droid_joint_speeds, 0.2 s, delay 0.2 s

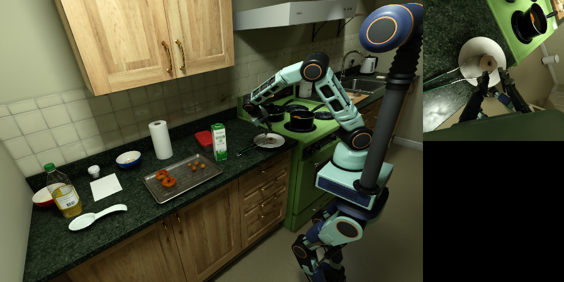R joints -44 29 -31 103 -25 64 48, 489 -5 1057, 2 -61 -79, -34 -75 57, 28. Torso joints 385. Base. Camera -201 986 1626, 69 -55 -46, -66 -75 -10

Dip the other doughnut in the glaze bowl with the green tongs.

[0.30, -0.03, 0.06, -0.28, 0.78, 0.06, 1.12, 0.80, -0.006, 0.000, 0.000, 0.00]
